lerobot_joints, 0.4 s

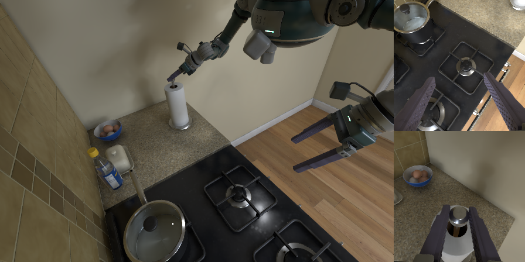R joints 18 30 -33 115 -22 -105 -104, 389 -319 288, 51 -65 -56, -79 -61 0, 30. L joints 2 85 -7 91 114 -62 125, 352 351 326, 37 -46 -81, -75 -66 3, 80. Torso joints 849. Camera 681 495 685, -32 -67 -67, -85 51 -10
{"right_j1.pos": 17.5, "right_j2.pos": 29.8, "right_j3.pos": -33.1, "right_j4.pos": 115.1, "right_j5.pos": -21.8, "right_j6.pos": -105.3, "right_j7.pos": -104.1, "right_grip.pos": 37, "left_j1.pos": 1.9, "left_j2.pos": 84.7, "left_j3.pos": -7.5, "left_j4.pos": 91.5, "left_j5.pos": 114.4, "left_j6.pos": -62.4, "left_j7.pos": 125.5, "left_grip.pos": 100, "t1.pos": 848.8}

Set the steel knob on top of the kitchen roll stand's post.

{"right_j1.pos": 17.6, "right_j2.pos": 29.9, "right_j3.pos": -33.0, "right_j4.pos": 114.9, "right_j5.pos": -21.5, "right_j6.pos": -105.1, "right_j7.pos": -104.3, "right_grip.pos": 54, "left_j1.pos": 1.8, "left_j2.pos": 84.7, "left_j3.pos": -7.5, "left_j4.pos": 91.5, "left_j5.pos": 114.5, "left_j6.pos": -62.3, "left_j7.pos": 125.4, "left_grip.pos": 100, "t1.pos": 848.8}
